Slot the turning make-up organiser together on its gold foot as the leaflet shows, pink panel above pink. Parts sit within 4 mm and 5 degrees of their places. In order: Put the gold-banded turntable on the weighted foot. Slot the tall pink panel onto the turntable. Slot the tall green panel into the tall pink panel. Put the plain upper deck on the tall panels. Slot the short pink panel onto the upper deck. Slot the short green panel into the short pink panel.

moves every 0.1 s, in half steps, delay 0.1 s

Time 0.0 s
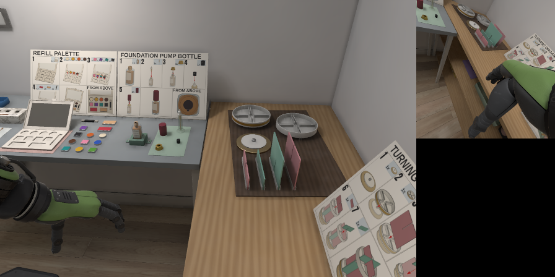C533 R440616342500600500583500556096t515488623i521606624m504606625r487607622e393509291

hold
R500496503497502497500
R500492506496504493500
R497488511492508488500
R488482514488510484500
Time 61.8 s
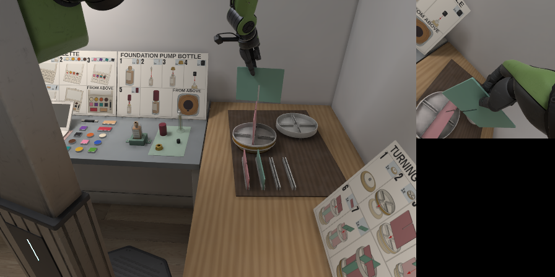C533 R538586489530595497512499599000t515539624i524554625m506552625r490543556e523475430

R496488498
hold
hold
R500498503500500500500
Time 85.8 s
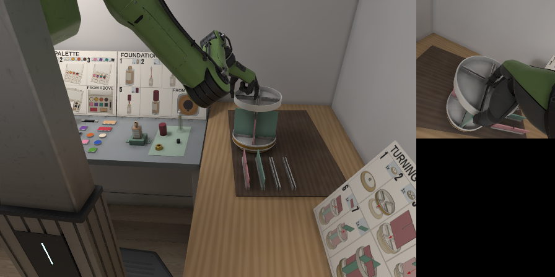C533 R533609489504599513598499478044t514507624i515587625m506544563r490542556e500567414

hold
hold
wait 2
R501498499500498497500
hold
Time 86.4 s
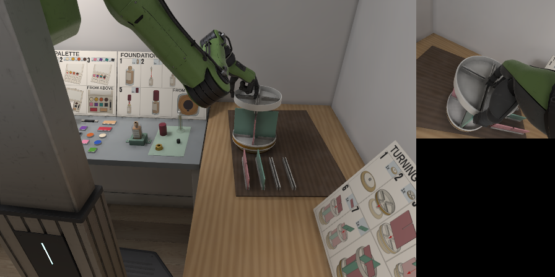C533 R533609489504599513598498479044t514507624i515587625m506544563r490542556e500567414

R501498499
hold
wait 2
R500502500
R500516500e501516499
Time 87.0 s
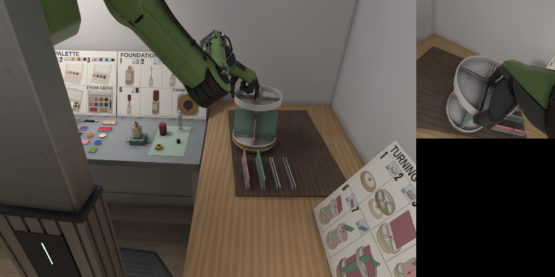C533 R533609489505599513598498479044t514507624i515587625m506544563r490542556e500567414

R499532499e501534499
R499540499e501544499
R500536500e501538499
R500526500e500526500
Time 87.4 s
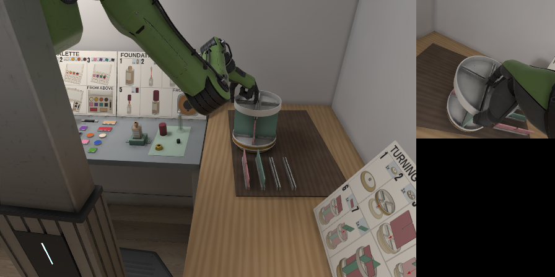C533 R533615489505599513598498479044t514507624i515587625m506544563r490542556e500573414

R500510500
hold
hold
hold
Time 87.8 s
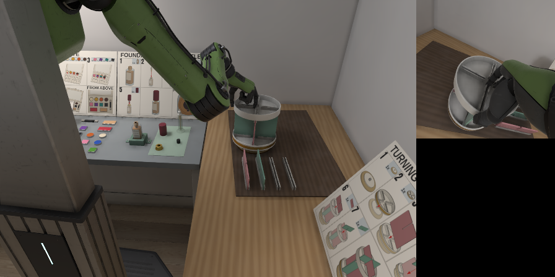C533 R533618489505599513598498479044t514507624i515587625m506544563r490542556e500577414

Rt502520499i501480499r500501499
Rt501509500i501490500
Rt500499500i500501500r500499500
Rt500498500i500501500r500499501
Rt500497500i500502500
Rt500497500i500503500
Rt500494500i500506500m500499503r500499503
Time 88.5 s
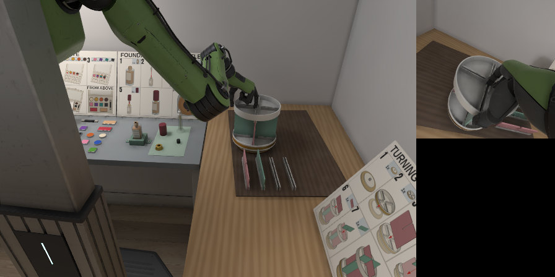C533 R533619489505599513598498479048t515504624i515590625m506544563r490542556e500577414

Rm500499507r500499505
R500500500500500500500m500498507r500499505
Rm500500506r500499506
Rm500501505
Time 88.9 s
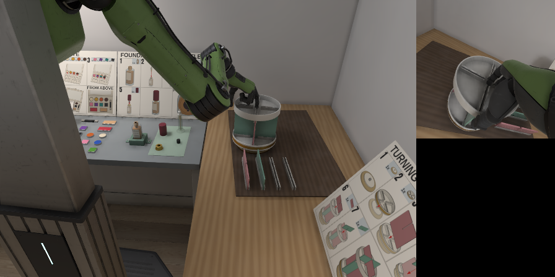C533 R533619489505599513598498479055t515499624i515595625m506543569r490541561e500577414

Rr500500503
hold
Rm500500501r500500501
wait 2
R500494500e500494500
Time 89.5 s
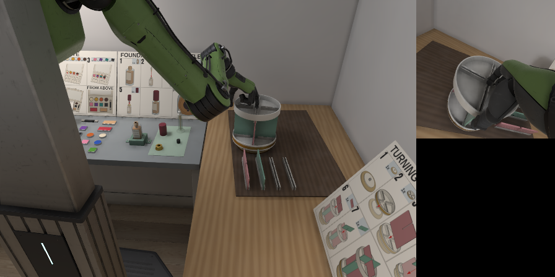C533 R533619489505599513598498479056t515499624i515595625m506544574r490540566e500577414

R500480500e499480499
R500464500e501464499
R499452499e501456499
R499446499e503454500
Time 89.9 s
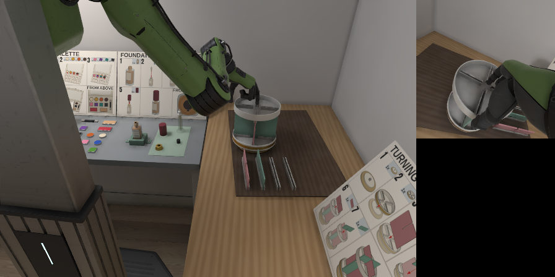C533 R533613489505599513598498479056t515499624i515595625m506544574r490540566e500573414

R500448500e503454500
R500458500e500456500
R500474500e497464497
hold
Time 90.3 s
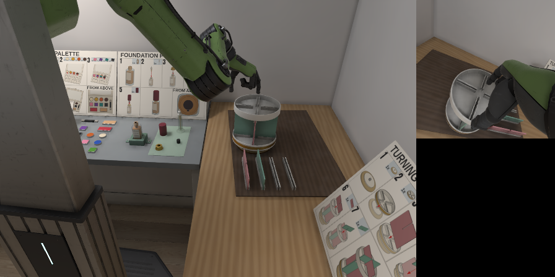C533 R533603489505599513598498479056t515499624i515595625m506544574r490540566e500562414

R500498500
hold
hold
hold
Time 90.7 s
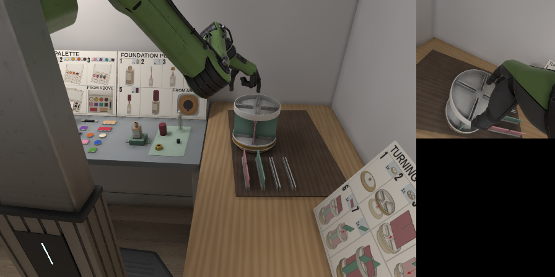C533 R533602489505599513598498479056t515499624i515595625m506544574r490540566e500560414

hold
Rt500498500i502502500m500500507
Rt500494500i505506500m499506526
Rt500491499i506509499m499532545
Rt500492499i506506500m501556542
Rt500495499i503503500m503549524
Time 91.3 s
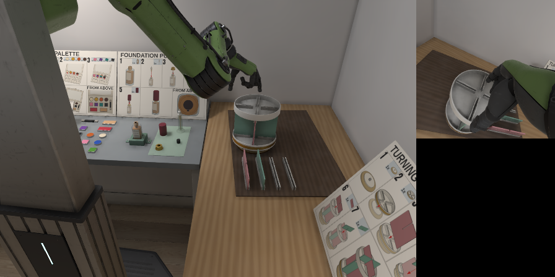C533 R533602489505599513598498479069t515493624i520603625m505550603r490540566e500560414

Rm500530504
Rm500514499
Rm499508499
B500500498
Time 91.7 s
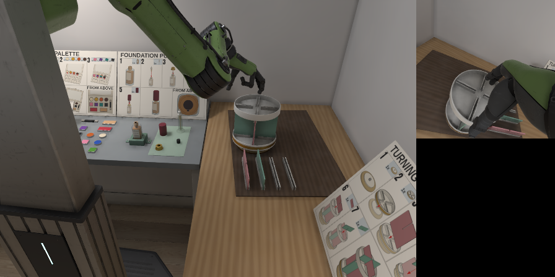C533 R533602489505599513598498479096t515488623i523604625m507602626r490540566e500560414

B500500486
B500500468
R500500497 B500500453
R502500496 B500500448
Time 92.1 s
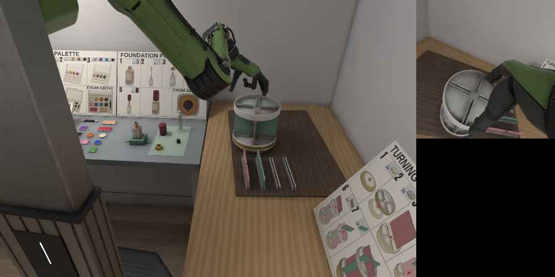C533 R537602484506599512597498475096t515488623i523604625m506606625r490540566e501560409

B500500454
B500500468
hold
R497500506
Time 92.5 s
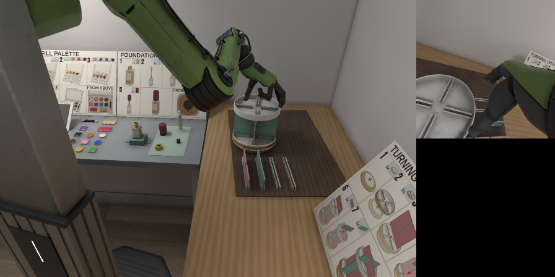C533 R546602464507599512593498463096t515488623i523604625m506606625r490540566e501560396

hold
hold
R500498497
hold
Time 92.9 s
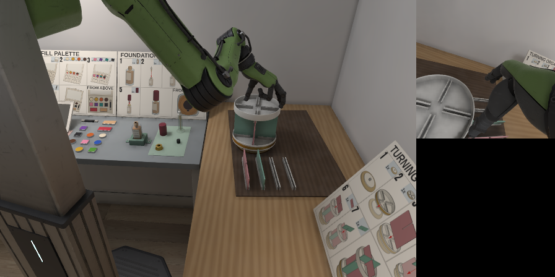C533 R546603465507599512593498462096t515488623i523604625m506606625r490540566e500560396

hold
hold
R491504484500494497500t500510501i500494500m500494500
R480510464500488494500t500516501i500488500m500488500
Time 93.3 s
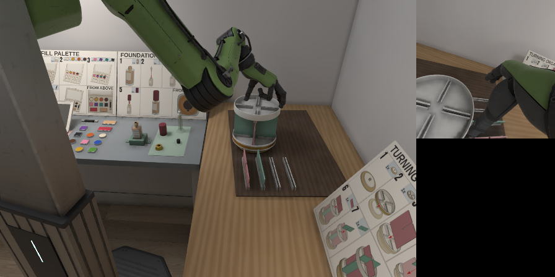C533 R546602464507599512593498462096t515488623i523604625m506606625r490540566e501560396

R469520441500480492500t500515501i500488500m500488500
R464526427502472493500t500512500i501489500m500488500
R460534423500468497500t500513500i501488500m500488500
R461540427499468501500t500513500i500488500m500488500
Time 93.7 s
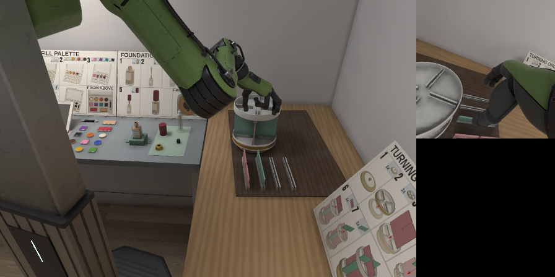C533 R541606453511599513597493476071t515505624i523590625m506592625r490540566e501555379

R465550434498472507500t500512500i500488500m500488500
R469556441498478510500t500510500i500488500m500488500
R478548457498488510500t500509500i500488500m500488500
R489534477501496507500t500509500i500488500m500488500
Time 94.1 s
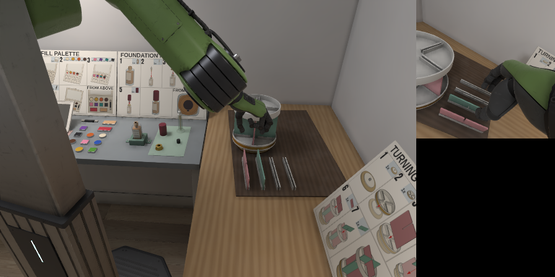C533 R533616438504599514600497497040t515520625i524574625m506577625r490540566e503542363

R496520493t500508500i500495500
Rt500504500i500496500m500494500
Rt500500499m500499500
Rt501504499i499495499m500497499r500500499
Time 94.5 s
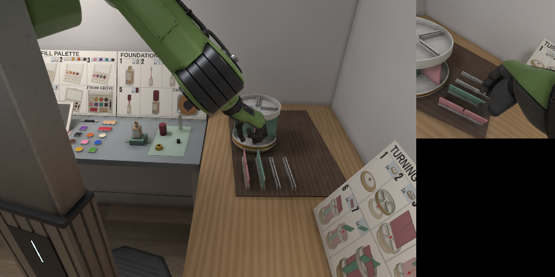C533 R532621435500599514600500499020t515529625i524564626m506565625r490540566e501542361

Rt500499500i500499500m500499500r500500501
R499508499t500504499i500498499m500497499r500500499e499510501
R500524500t501509498i500496499m500495499r500500497e499526501
R500540500t500501500i500501500m500500501r499500500e497542500
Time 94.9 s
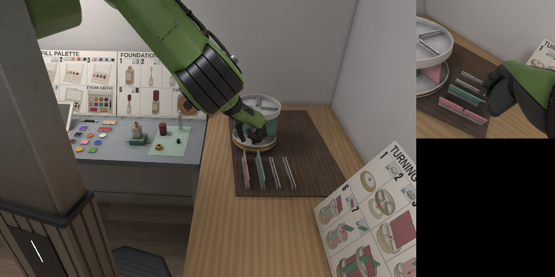C533 R532621435500599514600500499016t515531624i524561625m506562625r490540566e501543361

R499552501t500500501i500501500m499500500r500500501e494552500
R499558501500500500500t499495502i500504501m500503501r500500502e491556503
R499550501e496550501
R497544500e500544500
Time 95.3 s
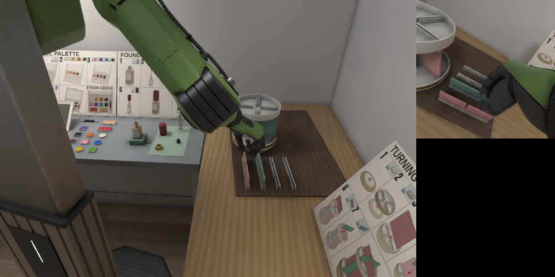C533 R532632435499599514600501499013t515533624i524561625m506561625r490540566e500553361

R499542499e500542500
R500536500e504538499
R500522500e507524499
hold
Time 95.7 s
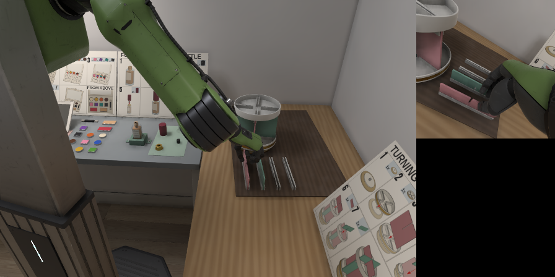C533 R532641435500599514600500499016t515531625i524563625m506563626r490540566e501563361

hold
hold
hold
R500500500
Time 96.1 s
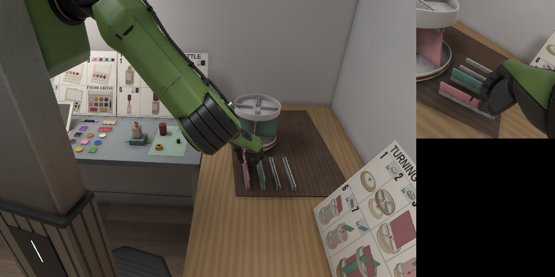C533 R532642435500599514600500499016t515531625i524563625m506563626r490540566e501563361

hold
R503502497
hold
R501500499
hold
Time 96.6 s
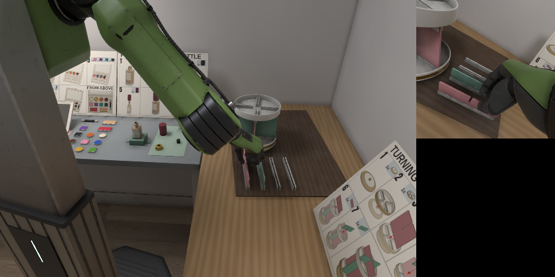C533 R532642435500599514600500499016t515531625i524563625m506563626r490540566e502563361

hold
R500502500
R500510500e500510500
R500526500e500526500
R499538501e500540500
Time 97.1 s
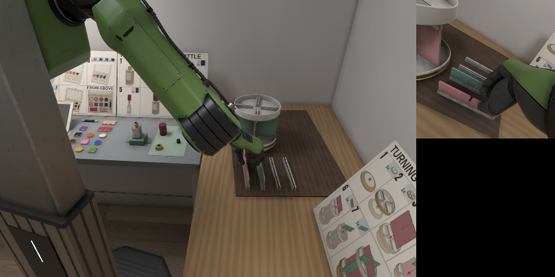C533 R532644435500599514600500499016t515531625i524563625m506563626r490540566e501564361

R499542501e500542500
R500534500e503536500
R500518500e503520500
hold
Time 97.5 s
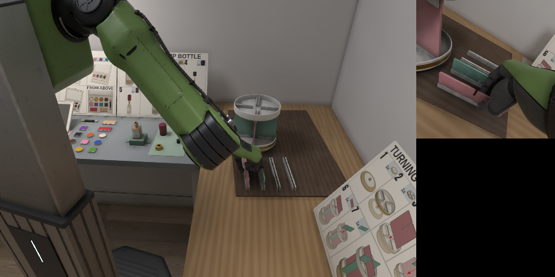C533 R532652435500599514600500499016t515531625i524563625m506563626r490540566e501572361

hold
hold
hold
Rt500507500i500495500m500494500
hold
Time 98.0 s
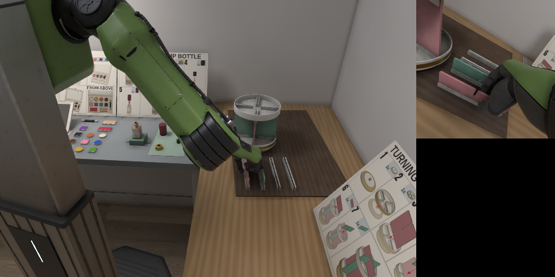C533 R532652435500599514600500499016t515531625i524562625m506562626r490540566e502573361

Rt500507500i500495500m500494500
Rt500506500i500494500m500494500
Rt500506500i500495500m500494500
Rt500502499i500494499m500499499
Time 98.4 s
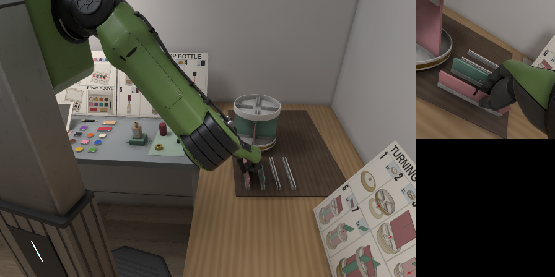C533 R532652435500599514600500499002t515539625i524556626m506555626r490540566e502573361

Rt501508497i499498499m500497498
Rt502515495i499496498m499494497r500500497
Rt502520493i498494497m499492496
Rt502518493i498493497m499491495r500500497
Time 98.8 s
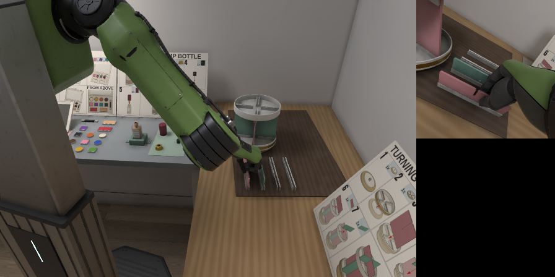C533 R532652435500599514600500499000t515540625i524555626m506555626r490540564e502573361

Ri498492497r500500497
hold
Rr500500497
hold
Rr500501497
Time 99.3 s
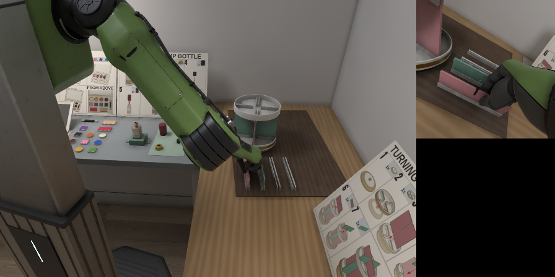C533 R532652435500599514600500499000t515541625i524555625m506555626r490540560e502573361

R500498500
R500486500e500488500
R500470500r500501498e500470500
R500460500e500460500
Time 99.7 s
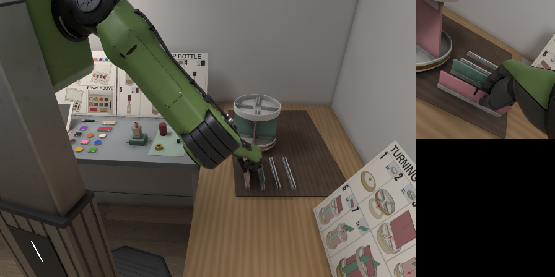C533 R532650435500599514600500499000t515541625i524555626m506555626r490541557e502572361

R500460500e500462500
R499468501e500470500
hold
R500498500
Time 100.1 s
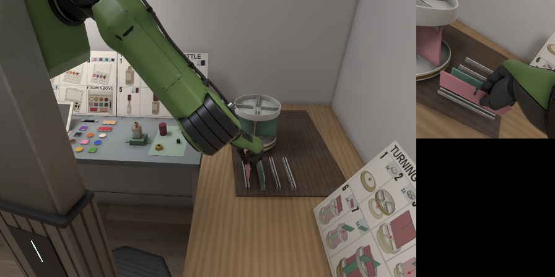C533 R532643435500599514600500499000t515541625i524555626m506555626r490542556e501564361

hold
hold
hold
R499476501496498496500
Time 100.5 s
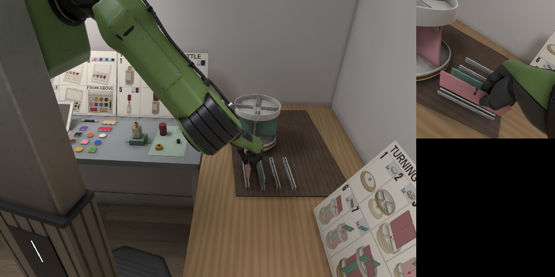C533 R532643435500599514600500499000t515541625i524555626m506555626r490542556e501564361

R497450503492498491500
R494422506489498486500
R493402507488500481500
R490394507488500478500
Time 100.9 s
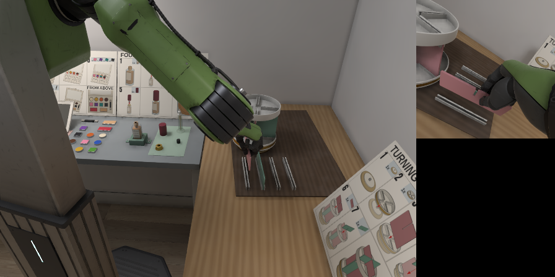C533 R532630435508599508600492500000t515541625i524555626m506555625r490542556e507558362

R490394507486500477500
R491394505488502476500
R493394510492504477500
R502404528499504482500
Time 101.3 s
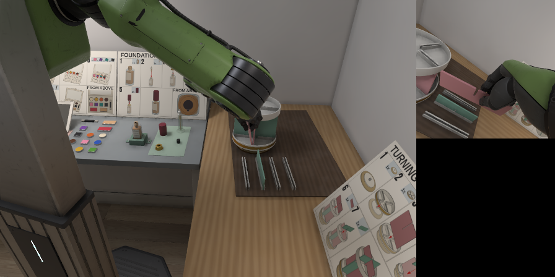C533 R530607436525597500597475501000t515541625i524555626m506555625r490542556e516549367

R513418551507506487500
R524440574516508496500
R532460589520510503500
R536476599521512510500t501516494m500492496r500501500
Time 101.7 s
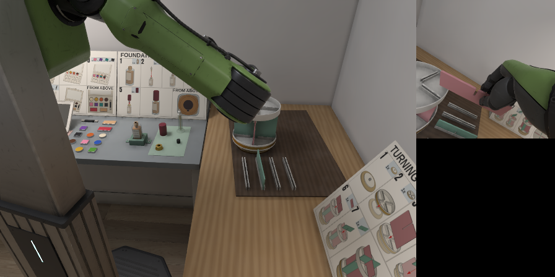C533 R533593446532595504595469495000t515541625i524555626m506555625r490542556e516555375

R536486601519512515500
R533492604515510519500
R530498601512506522500
R526524583508502520500
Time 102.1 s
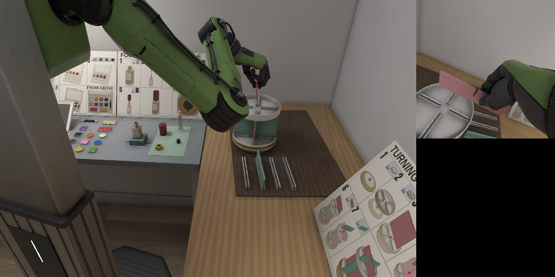C533 R540589471519597515597483483000t515541625i524555626m507555626r490543556e510573396

R521550560502500517500
R513554529501500513500
R504540507500500506500
R499522499500500503500
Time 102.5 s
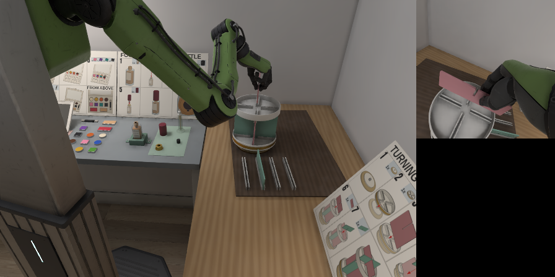C533 R544598482508598516598495482000t515541625i524555626m507555626r490543556e505579410

hold
hold
hold
R500500500
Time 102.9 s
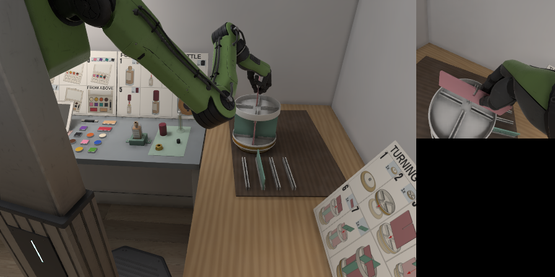C533 R543600481507599515598495482000t515541625i524555626m507555626r490543556e504580409

hold
R501498499
R501498499500502500500
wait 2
R500500500
